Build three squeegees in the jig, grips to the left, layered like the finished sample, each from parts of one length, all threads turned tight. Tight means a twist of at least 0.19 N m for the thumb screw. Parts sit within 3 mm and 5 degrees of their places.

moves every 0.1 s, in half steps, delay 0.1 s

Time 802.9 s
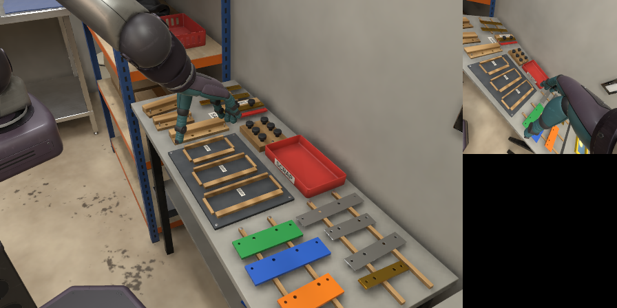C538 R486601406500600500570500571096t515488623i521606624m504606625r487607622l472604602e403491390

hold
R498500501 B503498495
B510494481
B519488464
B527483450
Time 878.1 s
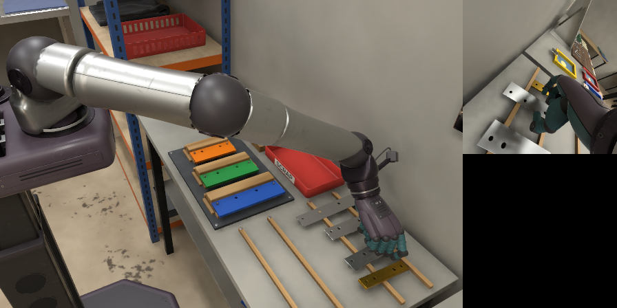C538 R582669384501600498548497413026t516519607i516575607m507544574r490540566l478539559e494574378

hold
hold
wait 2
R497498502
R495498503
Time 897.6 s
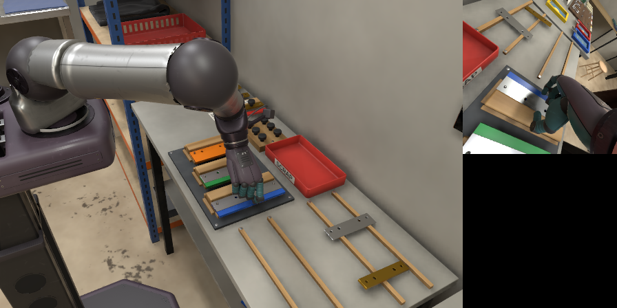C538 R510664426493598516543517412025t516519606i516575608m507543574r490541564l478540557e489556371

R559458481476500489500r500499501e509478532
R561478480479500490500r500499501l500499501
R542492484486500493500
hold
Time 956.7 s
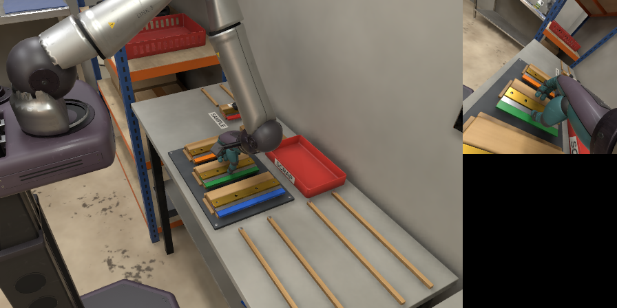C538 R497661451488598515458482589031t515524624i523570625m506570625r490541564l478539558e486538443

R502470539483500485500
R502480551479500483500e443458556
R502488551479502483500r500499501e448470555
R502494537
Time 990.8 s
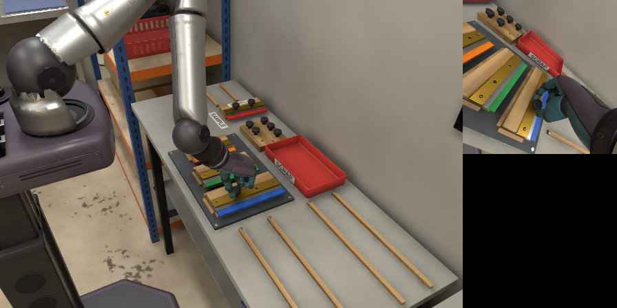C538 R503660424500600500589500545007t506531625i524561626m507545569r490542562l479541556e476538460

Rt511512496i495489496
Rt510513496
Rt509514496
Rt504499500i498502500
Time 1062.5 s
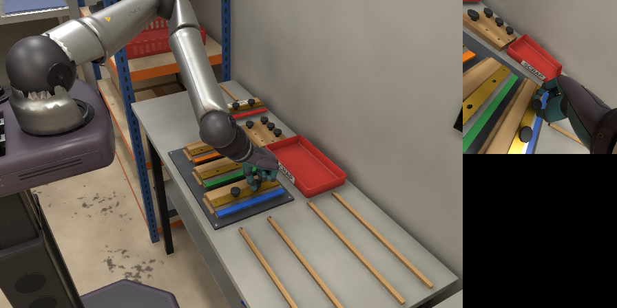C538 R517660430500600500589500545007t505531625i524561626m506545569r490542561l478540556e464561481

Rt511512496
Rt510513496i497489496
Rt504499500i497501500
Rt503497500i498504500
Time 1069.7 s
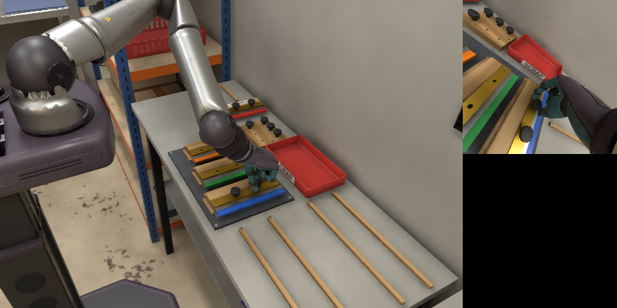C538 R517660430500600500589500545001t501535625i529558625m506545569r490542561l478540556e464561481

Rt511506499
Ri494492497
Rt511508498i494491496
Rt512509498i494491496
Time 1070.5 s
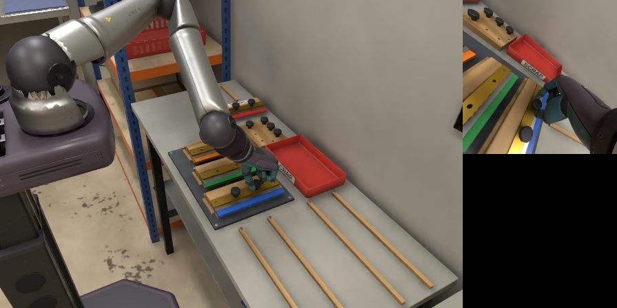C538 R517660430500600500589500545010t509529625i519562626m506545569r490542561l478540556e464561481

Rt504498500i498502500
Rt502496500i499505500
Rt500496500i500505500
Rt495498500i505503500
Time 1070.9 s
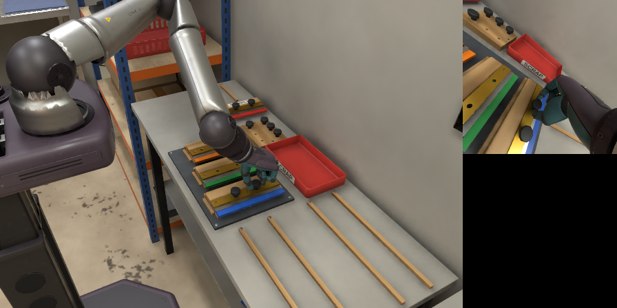C538 R517660430500600500589500545014t514526625i516565626m506545569r490542561l478540556e464561481

Rt489502500i511499500
Rt486506500i514494500
Rt489508499i511492499
Rt496509499i503491499
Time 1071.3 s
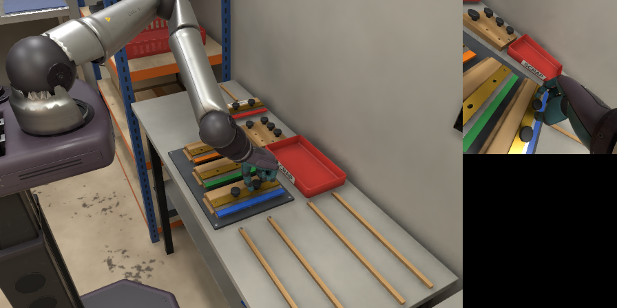C538 R517660430500600500589500545014t504526625i526566626m506545569r490542561l478540556e464561481

Rt505511499i496489498
Rt510513499i493488497
Rt511508500i494491497
hold
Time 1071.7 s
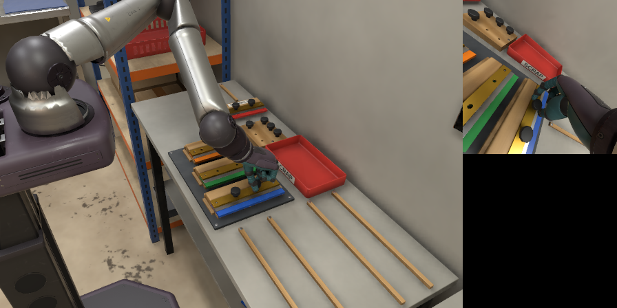C538 R517660430500600500589500545002t501535624i528558625m506545569r490542561l478540556e464561481

Rt511507499i495492497
Rt511507498i494491496
Rt512508497i494491496
Rt512509497i494491496
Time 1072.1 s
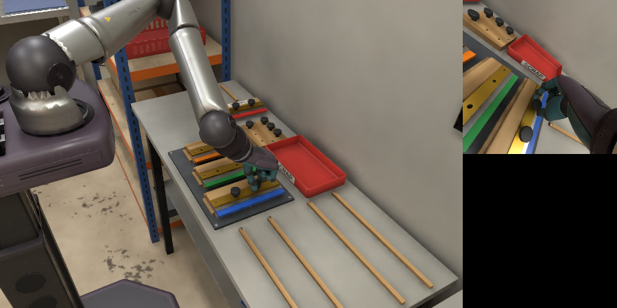C538 R517660430500600500589500545005t504533625i525560626m506545569r490542561l478540556e464561481

Rt512511497i495490496
Rt511512497i495489496
Rt510513496
Rt504499500i497501500
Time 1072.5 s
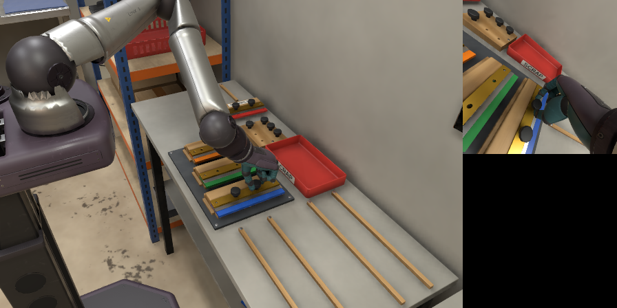C538 R517660430500600500589500545010t510529625i518563626m506545569r490542561l478540556e464561481

Rt503497500i499504500
Rt502496500i500505500
Rt498497500i503504500
Rt491500500i509500500
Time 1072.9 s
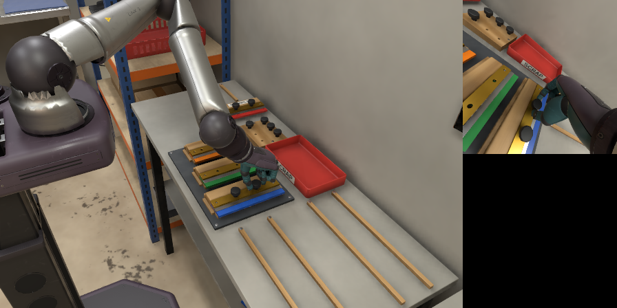C538 R517660430500600500589500545015t515526625i515566625m506545569r490542561l478540556e464561481

Rt485504500i513496500
Rt486508500i513493500
Rt493509499i507492499
Rt502511499i499490498
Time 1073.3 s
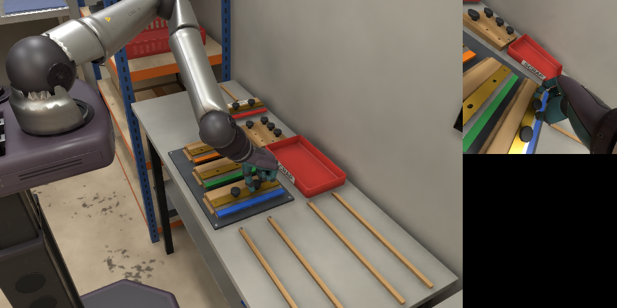C538 R517660430500600500589500545012t501527625i528564626m506545569r490542561l478540556e464561481

Rt509513499i494488497
Rt510511499i493488497
Rt511506500i495491498
Rt511506499i495492497
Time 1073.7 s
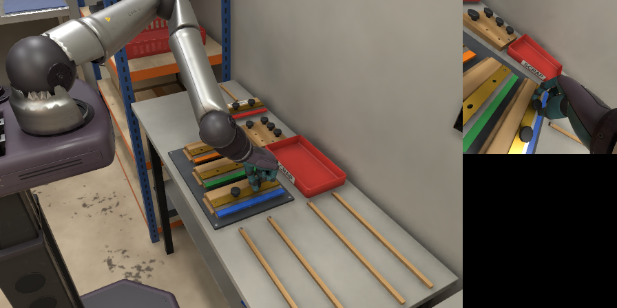C538 R517660430500600500589500545001t501536625i528558625m506545569r490542561l478540556e464561481

Rt512506498i494492496
Rt512507498i493492496
Rt512509497i493491496
Rt512510497i494490496
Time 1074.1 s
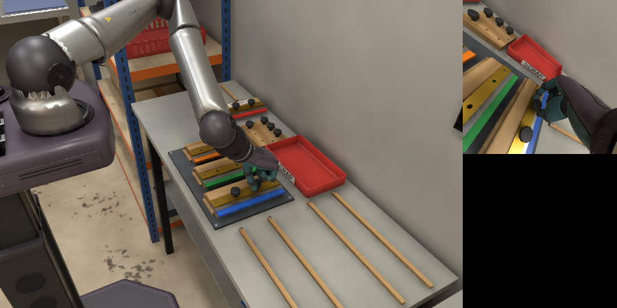C538 R517660430500600500589500545006t505532625i525560626m506545569r490542561l478540556e464561481

Rt511511497i495490496
Rt511512496
hold
Rt503498500i498503500
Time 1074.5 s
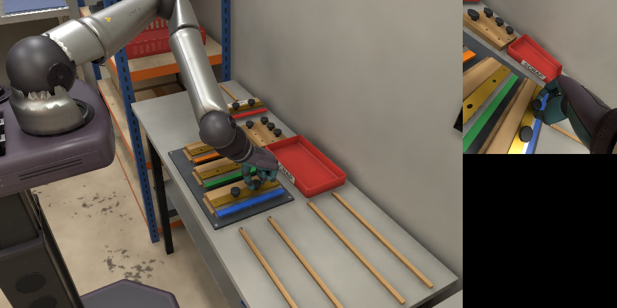C538 R517660430500600500589500545011t512529625i517563625m506545569r490542561l478540556e464561481

Rt501495500i499505500
Rt499496500i501505500
Rt493498500i506502500
Rt488503500i512498500
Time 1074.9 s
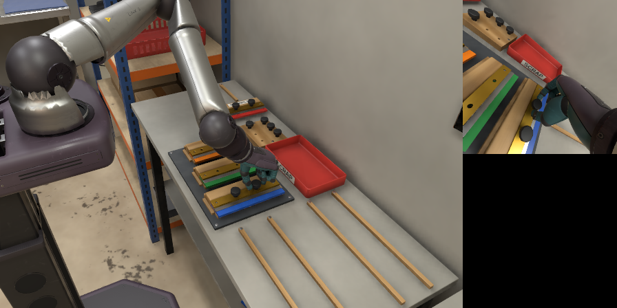C538 R517660430500600500589500545016t514525625i516567625m506545569r490542561l478540556e464561481

Rt486507500i514494500
Rt490509500i510492500
Rt498510500i502491499
Rt506512499i495488498
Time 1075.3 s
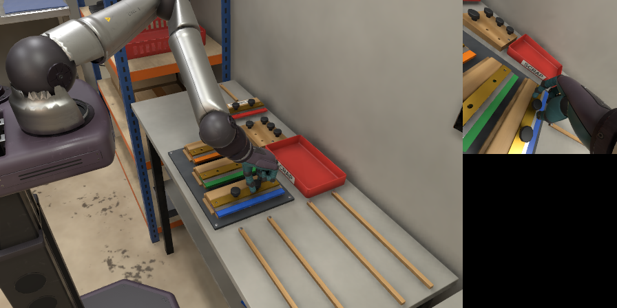C538 R517660430500600500589500545010t500529625i531563626m506545569r490542561l478540556e464561481

Rt510513498i492487496
Rt511507499i494491497
hold
Rt512507499i495492497
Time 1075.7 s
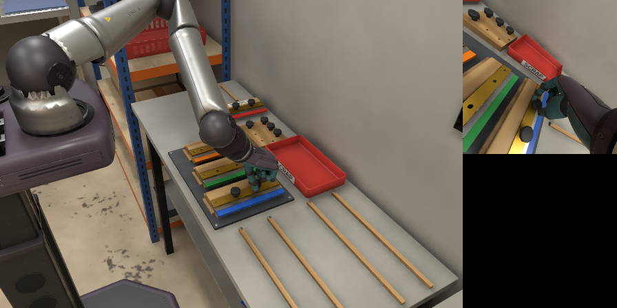C538 R517660430500600500589500545001t501535624i528558626m506545569r490542561l478540556e464561481

Rt512508498i494492496
Rt512508498i493491496
Rt512510497i494491496
Rt512511497i495490496
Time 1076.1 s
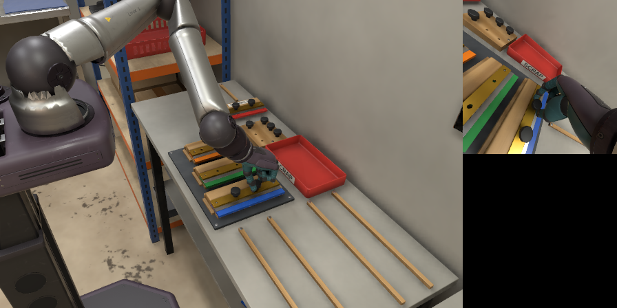C538 R517660430500600500589500545007t506531625i523561626m506545569r490542561l478540556e464561481

Rt511512496i496489496
hold
Rt503499500i497502500
Rt501496500i499505500
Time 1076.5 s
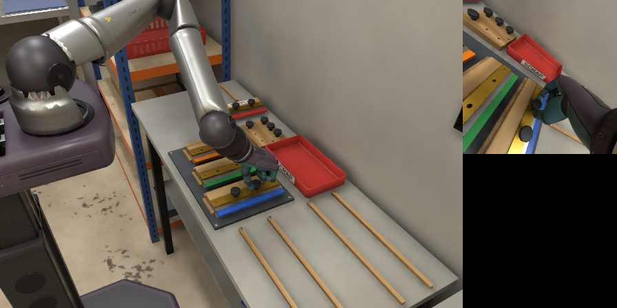C538 R517660430500600500589500545011t513528625i516563625m506545569r490542561l478540556e464561481

Ri500505500
Rt497497500i505503500
R501500497t490501500i510499500
Rt486505500i514495500
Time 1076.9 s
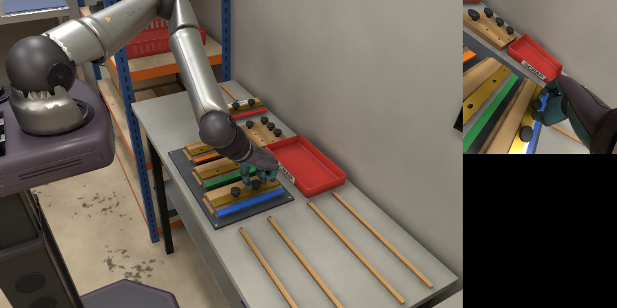C538 R517660430500600500589500545017t514525625i516568625m506545569r490542561l478540556e464561481

Rt487508500i512493500
Rt495509499i505492499
Rt504511499i498490498
Rt510513499i493487497
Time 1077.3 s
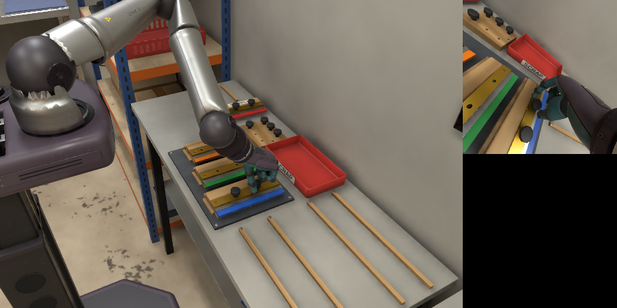C538 R517660430500600500589500545007t499531625i531561625m506545569r490542561l478540556e464561481

Rt511508500
Ri494491497
Rt510506499
Rt511507498i494492496
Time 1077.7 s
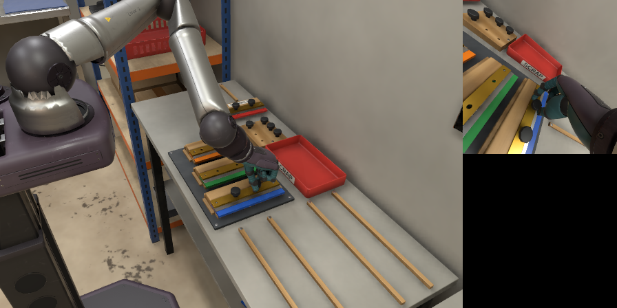C538 R517660430500600500589500545002t502535625i528558626m506545569r490542561l478540556e464561481

Rt512508498i494492496
Rt512509497i493491496
Rt512510497i494490496
Rt512511496i495489496
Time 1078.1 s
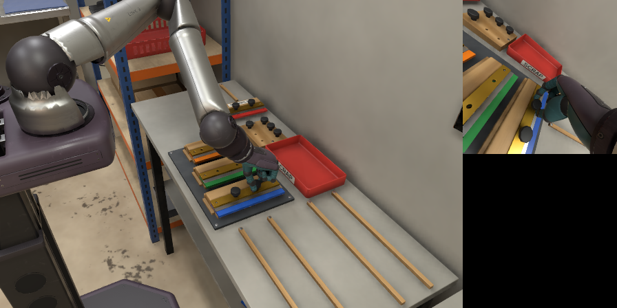C538 R517660430500600500589500545007t506531625i523561626m506545569r490542561l478540556e464561481

Ri497489496
Rt505499500i497501500
Rt503497500i498504500
Rt502496500i499506500
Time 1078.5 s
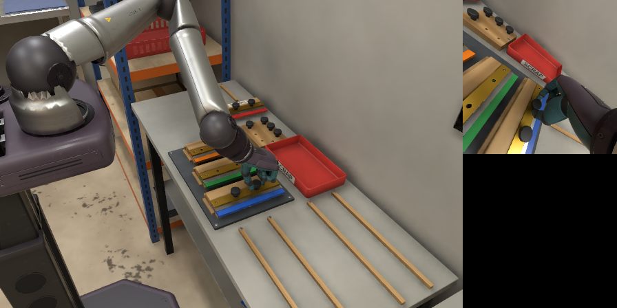C538 R517660430500600500589500545011t513528625i516563625m506545569r490542561l478540556e464561481

Rt499497500i502504500
Rt492500500i507501500
Rt487504500i513496500
Rt486507500i514493500
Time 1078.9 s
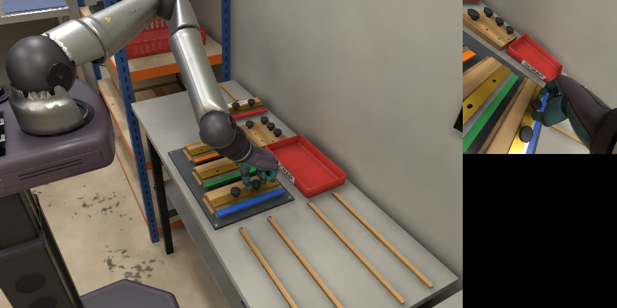C538 R517660430500600500589500545017t512524625i518568626m506545569r490542561l478540556e464561481

Rt491508500i508492500
Rt500510499i500491498
Rt508513499i494488497
Rt511513498i493488496
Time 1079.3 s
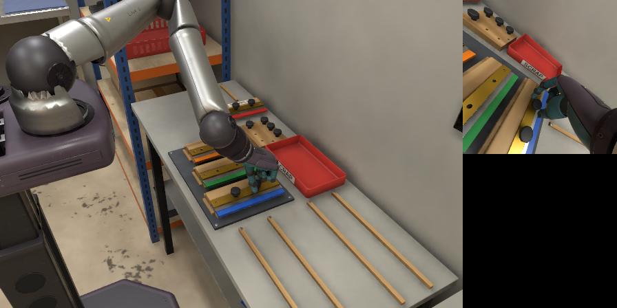C538 R517660430500600500589500545005t499532625i530559625m506545569r490542561l478540556e464561481

Rt511507500i495491498
Rt511506499i495492497
Rt511506499i494492497
Rt511507498i493491496
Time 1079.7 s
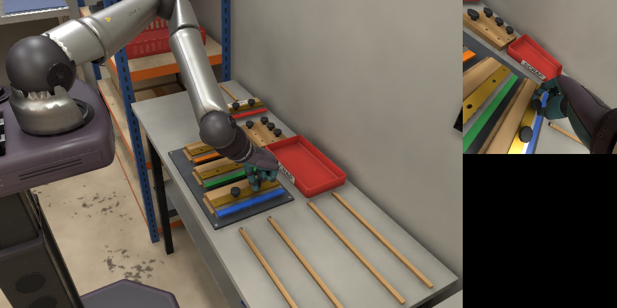C538 R517660430500600500589500545002t503535625i528558626m506545569r490542561l478540556e464561481

Rt512508497i494491496
Rt512510497i494491496
Rt512511497i495490496
Rt511512496i496489496
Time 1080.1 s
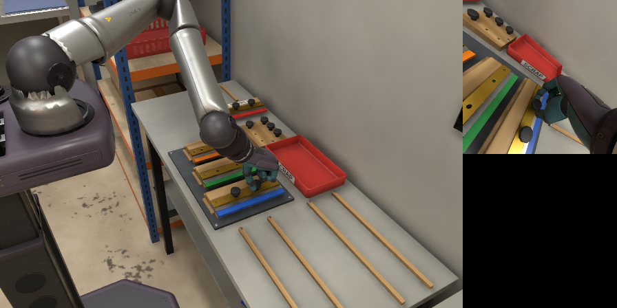C538 R517660430500600500589500545008t507530625i521562626m506545569r490542561l478540556e464561481

hold
Rt504498500i498503500
Rt502496500i499506500
Rt500496500i500506500
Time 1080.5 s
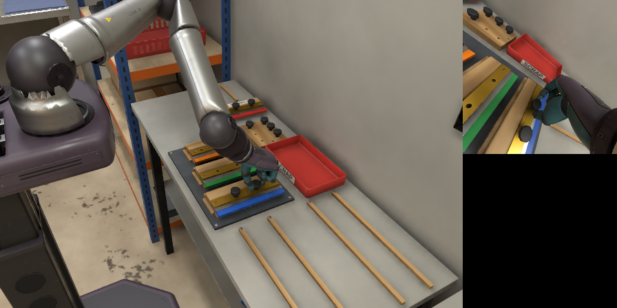C538 R517661430500600500589500545011t513528625i516563625m506545569r490542561l478540556e464561481

Rt495498500i505503500
Rt489502500i511498500
Rt486506500i514494500
Rt489508500i511492500
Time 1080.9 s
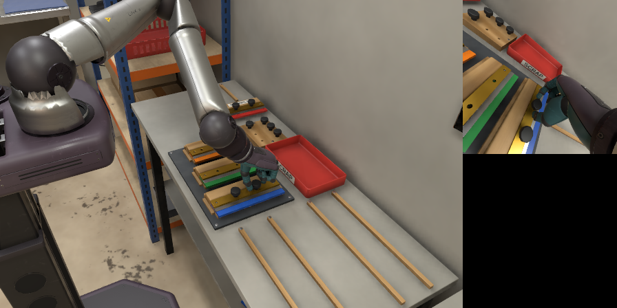C538 R517660430500600500589500545017t509525625i521568626m506545569r490542561l478540556e464561481

Rt496509499i503491499
Rt505512499i496489498
Rt510513498i493487496
Rt511507500i494491497
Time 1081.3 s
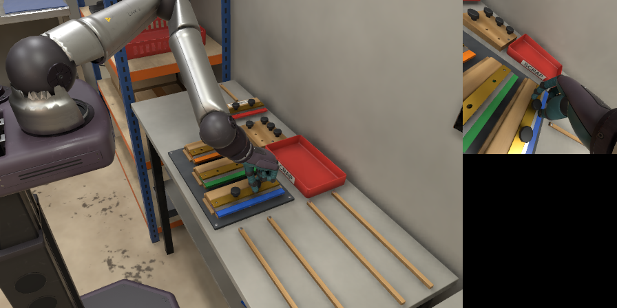C538 R517660430500600500589500545002t500535624i530558625m506545569r490542561l478540556e464561481

hold
Rt511506499i495492497
Rt511507498i494492496
Rt512508497i494491496
